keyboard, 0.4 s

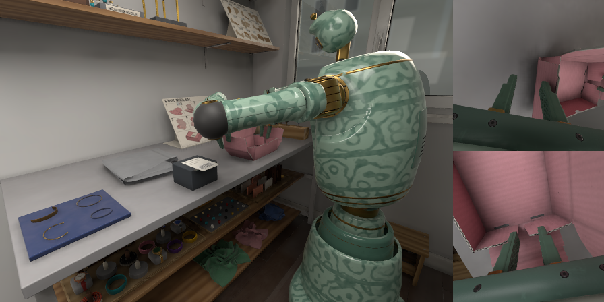R 201 268 1134, -11 99 10, -75 -15 64, 30. L -11 246 914, 14 84 53, 66 -47 58, 36. Base. Camera 338, -1 30 95, 100 2 0

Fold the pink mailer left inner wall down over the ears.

L> d34 r10 w38 k2 q1 j2
